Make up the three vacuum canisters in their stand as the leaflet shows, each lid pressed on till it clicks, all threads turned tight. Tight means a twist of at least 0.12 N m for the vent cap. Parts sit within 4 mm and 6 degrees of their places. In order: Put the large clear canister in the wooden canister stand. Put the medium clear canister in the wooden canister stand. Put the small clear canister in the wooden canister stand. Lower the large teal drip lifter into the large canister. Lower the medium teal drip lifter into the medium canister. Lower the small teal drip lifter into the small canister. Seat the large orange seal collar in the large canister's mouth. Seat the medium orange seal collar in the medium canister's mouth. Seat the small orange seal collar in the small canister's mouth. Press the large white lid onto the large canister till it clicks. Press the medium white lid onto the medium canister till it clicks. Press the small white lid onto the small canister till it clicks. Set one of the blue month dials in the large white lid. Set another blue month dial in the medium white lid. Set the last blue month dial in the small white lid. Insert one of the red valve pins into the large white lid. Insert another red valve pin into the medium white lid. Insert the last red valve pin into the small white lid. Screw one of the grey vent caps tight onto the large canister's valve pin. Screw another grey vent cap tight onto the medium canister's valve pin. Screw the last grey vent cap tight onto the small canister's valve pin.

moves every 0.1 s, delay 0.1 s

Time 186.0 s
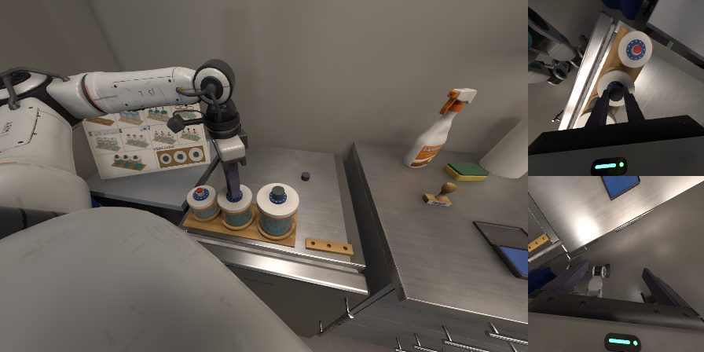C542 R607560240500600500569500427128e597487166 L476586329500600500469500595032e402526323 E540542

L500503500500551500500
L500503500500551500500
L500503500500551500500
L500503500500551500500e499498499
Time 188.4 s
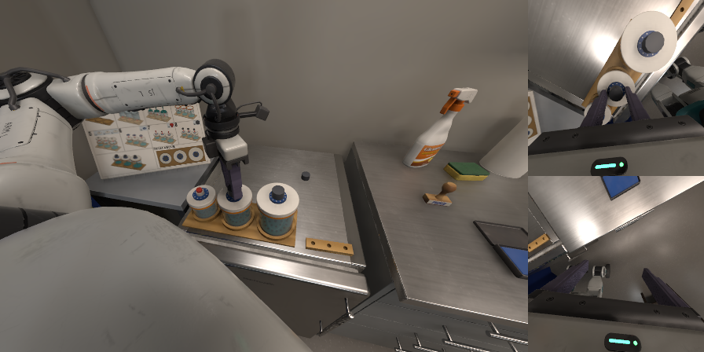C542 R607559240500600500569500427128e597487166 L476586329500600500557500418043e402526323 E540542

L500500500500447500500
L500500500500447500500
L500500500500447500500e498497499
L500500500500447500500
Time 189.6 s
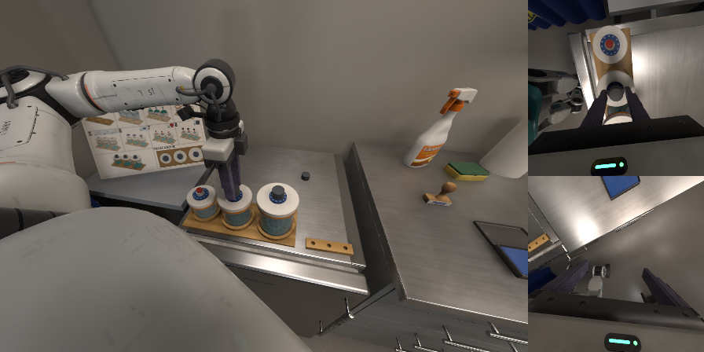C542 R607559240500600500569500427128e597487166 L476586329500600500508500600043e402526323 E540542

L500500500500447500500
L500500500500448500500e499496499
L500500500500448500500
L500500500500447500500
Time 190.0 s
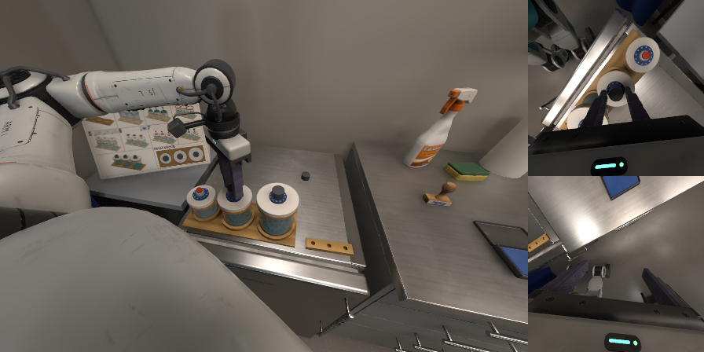C542 R607559240500600500569500427128e597487166 L476586329500600500434500575043e402525323 E540542

L500500500500447500500
L500500500500447500500
L500500499500447500500
L500500500500447500500e499497499
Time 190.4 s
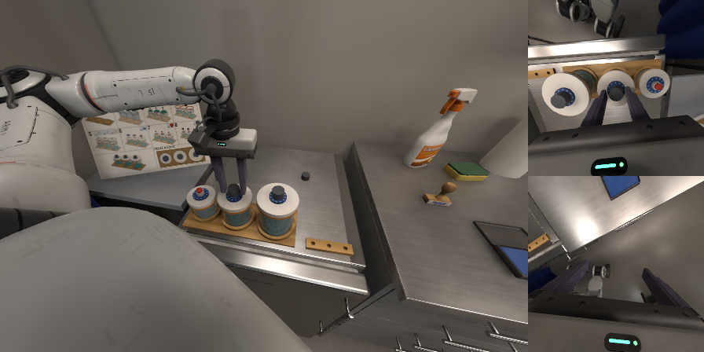C542 R607560240500600500569500427128e597487166 L476586329500600500400500493043e402526323 E540542

L500500500500447500500
L500500500500447500500
L500500500500447501500
L500500500500451501500
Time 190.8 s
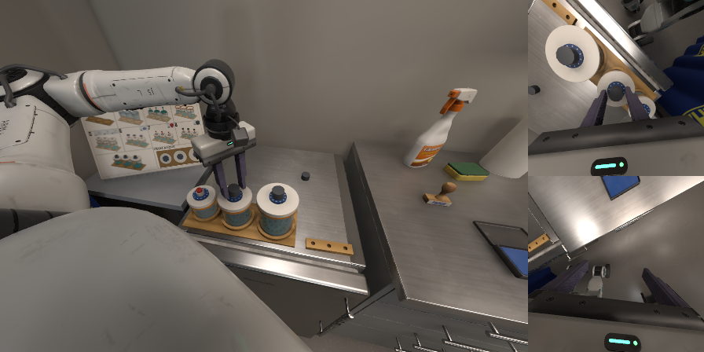C542 R607560240500600500569500427128e597487166 L476586329500600500429500429043e402525323 E540542

L500500500500470500500
L500500500500490500500
hold
L500500500500500500481
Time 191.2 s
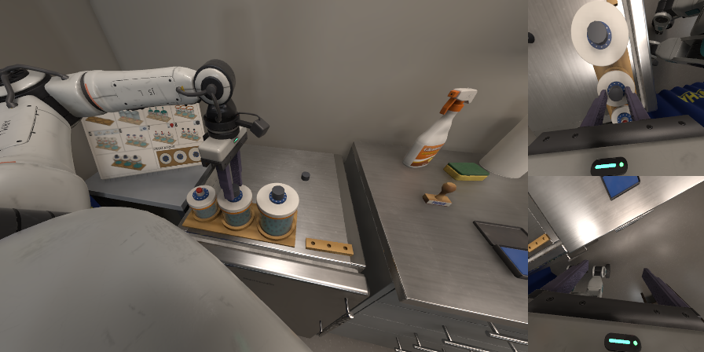C542 R607560240500600500569500427128e597487166 L476586329500600500470500405043e402525323 E540542

hold
hold
hold
hold
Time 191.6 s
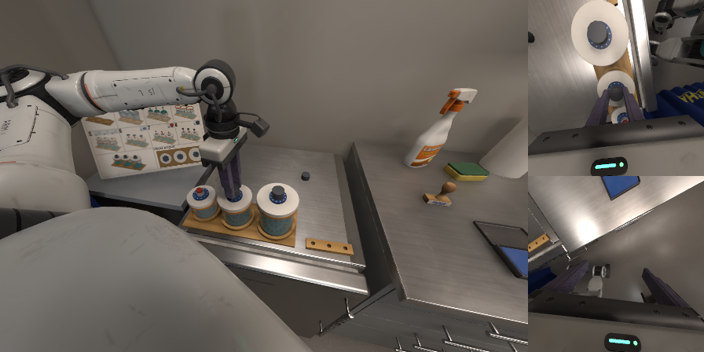C542 R607560240500600500569500427128e597487166 L476586329500600500470500405032e402525323 E540542

hold
L500500500500504500500
L500500500500523500490e499497499
L500501500500543500500
L500501500500551500500
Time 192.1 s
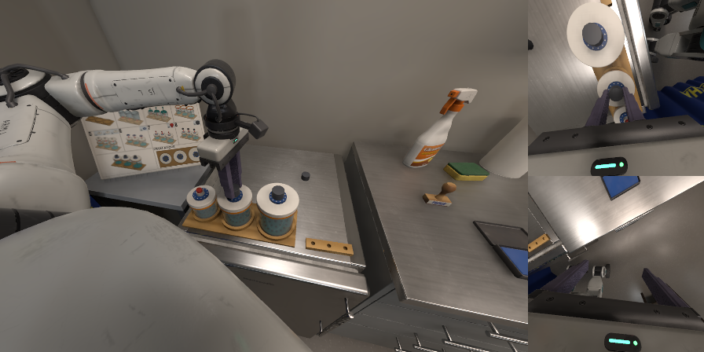C542 R607560240500600500569500427128e597487166 L476586329500600500455500410031e402525323 E540542

L500501500500553500500
L500502500500553500500
L500502500500553500500e498499499
L500502500500553500500
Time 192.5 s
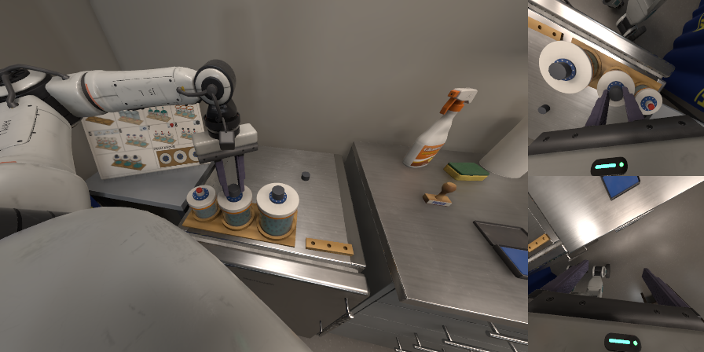C542 R607559240500600500569500427128e597487166 L476586329500600500402500479031e402525323 E540542

L500502500500553500500
L500503500500553500500
L500503500500553500500
L500503500499553500500
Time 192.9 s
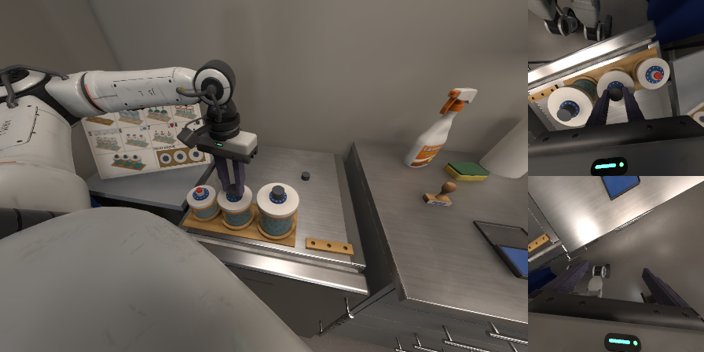C542 R607559240500600500569500427128e597487166 L476587329500600501418500557031e402526323 E540542

L500503500499553500500e498498499
L500503500500553500500
L500503500500553500500
L500503500500553500500
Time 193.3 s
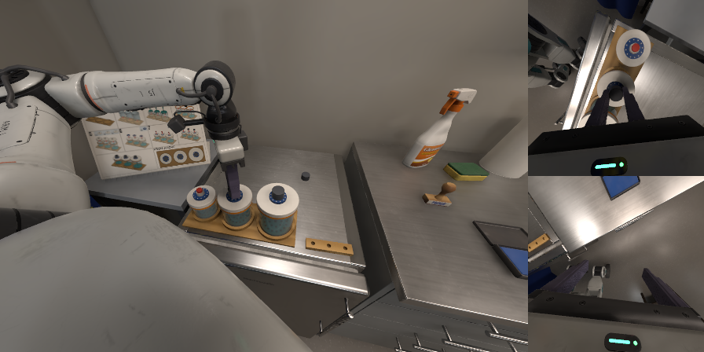C542 R607560240500600500569500427128e597487166 L477587329500600500475500597031e402525323 E540542

L500503500500553500500
L500503500500553500500
L500503500500553500500
L500503500500553500500e499498499
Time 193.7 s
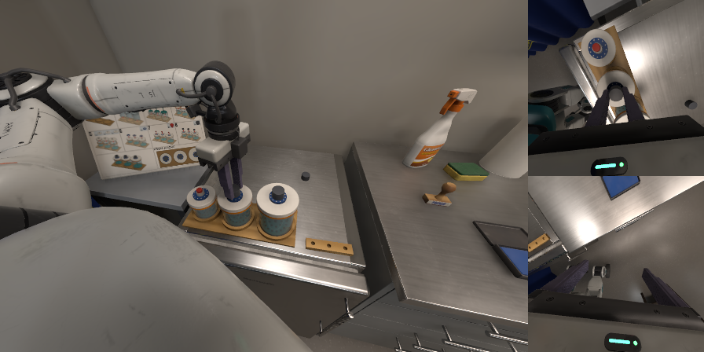C542 R607560240500600500569500427128e597487166 L477587329500600500553500585031e402527323 E540542

L500503500500553500500
L500503500500553500500
L500502500500553500500
L500502500500553500500
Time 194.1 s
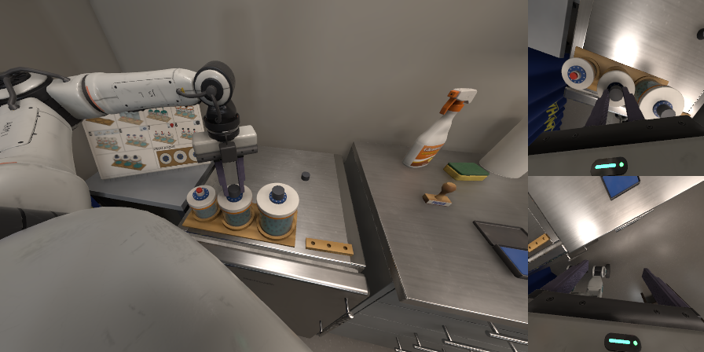C542 R607560240500600500569500427128e597487166 L476587329500600500598500519031e402526323 E540542

L500502500500553500500
L500501500500553500500e501498500
L500501500500552500500
L500500500500552500500
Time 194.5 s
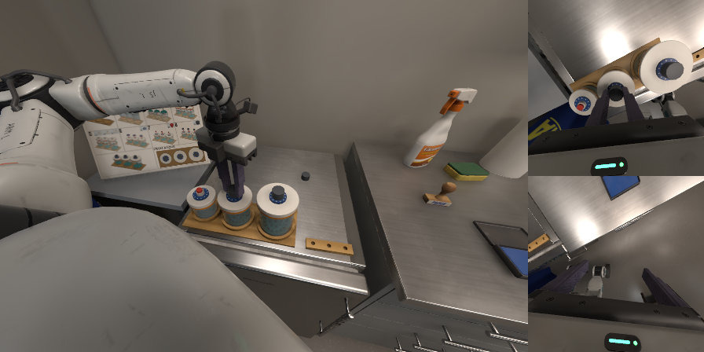C542 R607560240500600500569500427128e597487166 L476587329500600500581500442031e402527323 E540542

L500500500500549500500
L500500500500531500500
hold
hold
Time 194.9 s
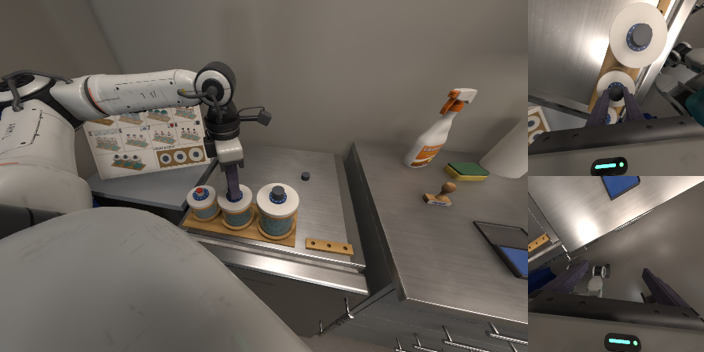C542 R607560240500600500569500427128e597487166 L476587329500600500528500404031e402527323 E540542

L500500500500500500500
L500500500500500500511
hold
hold
hold
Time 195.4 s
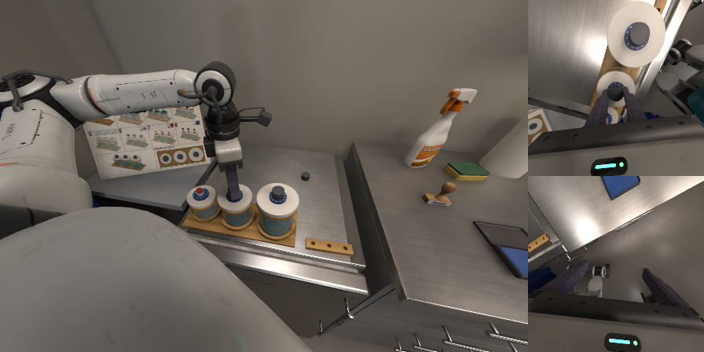C542 R607560240500600500569500427128e597487166 L476587329500600500527500404042e402527323 E540542

L500500500500497500500
L500500500500479500500
L500500500500460500500
L500500500500452500500e499497499
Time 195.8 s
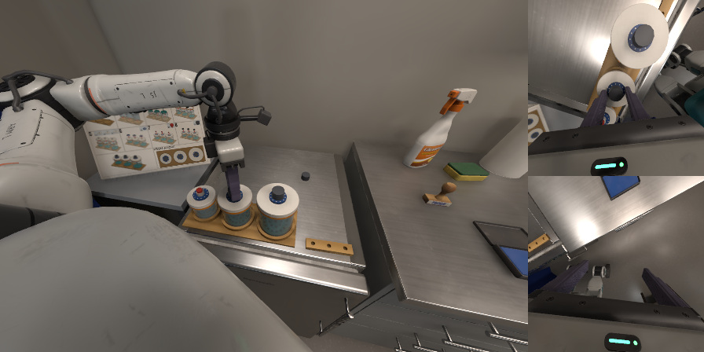C542 R607560240500600500569500427128e597487166 L476587329500600500548500412042e402527323 E540542

L500500500500450500500
L500500500500450500500
L500500500500450500500
L500500500500450500500
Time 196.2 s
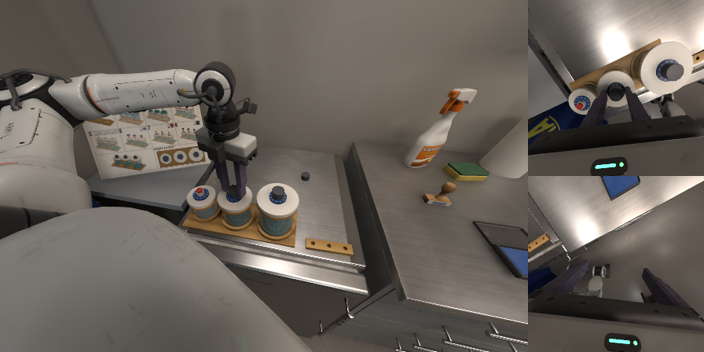C542 R607560240500600500569500427128e597487166 L476587329500600500592500461042e402527323 E540542

L500500500500450500500e499497499
L500500500500450500500
L500500500500451500500
L500500500500451500500
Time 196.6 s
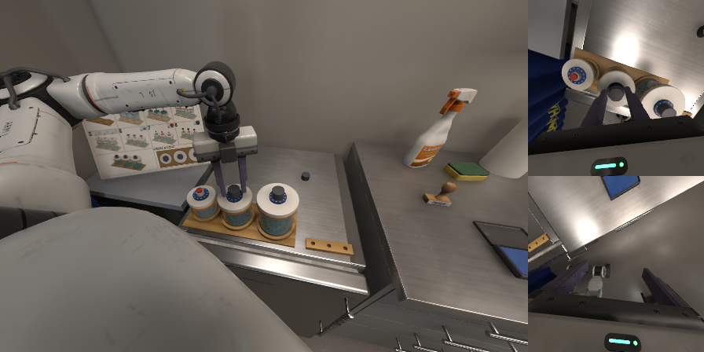C542 R607560240500600500569500427128e597487166 L476587329500600500593500536042e402526323 E540542

L500500500500450500500
L500500500500450500500
L500500500500450500500e499497499
L500500500500450500500
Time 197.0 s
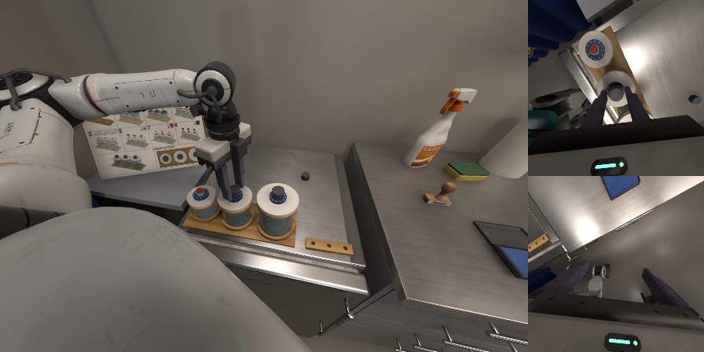C542 R607560240500600500569500427128e597487166 L476587329500600500543500590042e402527323 E540542

L500500500501450500500
L500500500500451500500
L500500500500451500500
L500500500500450500500
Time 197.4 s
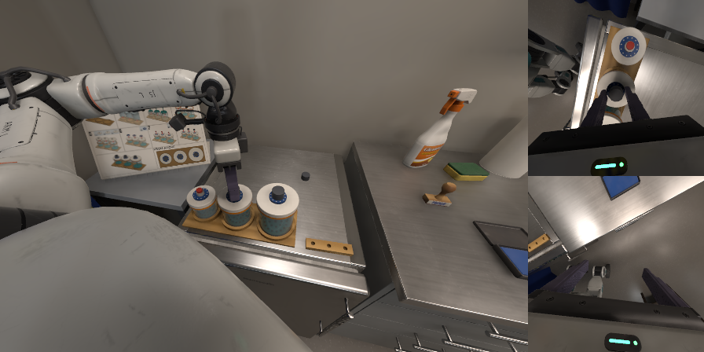C542 R607560240500600500569500427128e597487166 L476587329500600500468500595042e402526323 E540542

L500500500500450500500e499497499
L500500500500450500500
L500500500500454500500
L500500500500472500500
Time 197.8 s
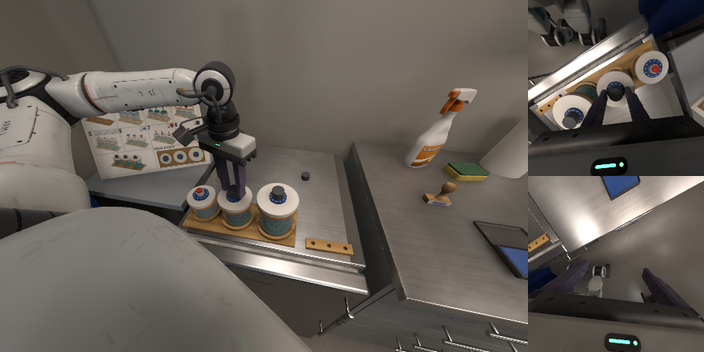C542 R607560240500600500569500427128e597487166 L476587329500600500411500546042e402525323 E540542

L500500500500490500500
hold
L500500500500501500477
hold
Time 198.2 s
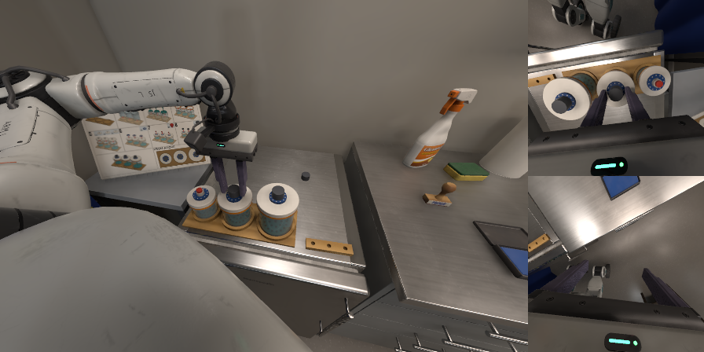C542 R607560240500600500569500427128e597487166 L476587329500600500402500522042e402526323 E540542

hold
hold
hold
L500503500
L500505500500503500500
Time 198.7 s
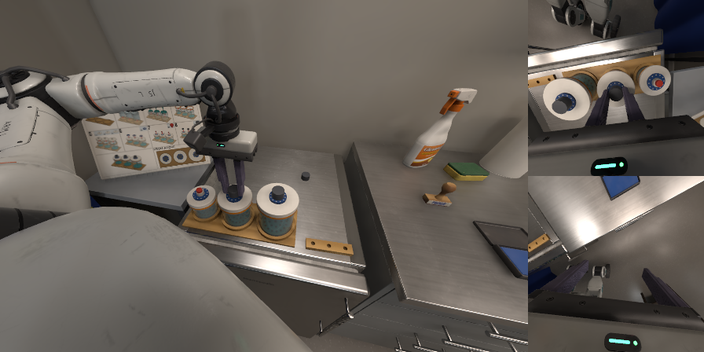C542 R607560240500600500569500427128e597487166 L476587329500600500403500523032e402526323 E540542

L500506500500521500500
L499506500500540500500
L499506500500548500500e499500499
L499507500500549500500
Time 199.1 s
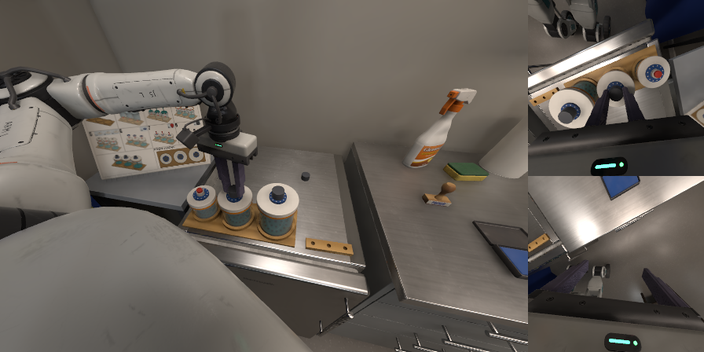C542 R607560240500600500569500427128e597487166 L476587329500600500414500551032e402526323 E540542

L500507500500550500500
L499507500500550501500
L499507500500550501500
L499507500500550500500
